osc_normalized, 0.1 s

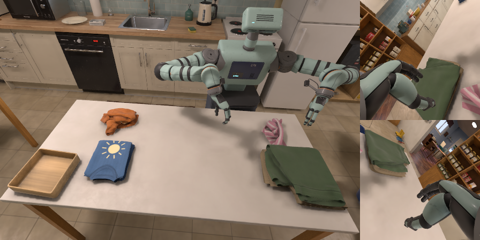R 520 -197 1032, 7 4 -100, 86 50 8, 50, tips 13 8 105, 18 71 105, 3 71 105. L 516 199 1033, 8 -4 -100, -86 50 -9, 50, tips 12 -8 105, 18 -71 106, 3 -71 105. Base. Camera 1140 -389 1610, -72 0 -70, -2 100 2

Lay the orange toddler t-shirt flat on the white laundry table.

[0.003, 0.002, -0.001, 0.000, 0.000, 0.000, -0.24, 0.000, 0.000, 0.000, 0.000, 0.000, 0.000, 0.000, 0.000, 0.000, 0.003, 0.002, -0.002, 0.000, 0.000, 0.000, -0.25, 0.000, 0.000, 0.000, 0.000, 0.000, 0.000, 0.000, 0.000, 0.000, -0.018, -0.114, -0.002]
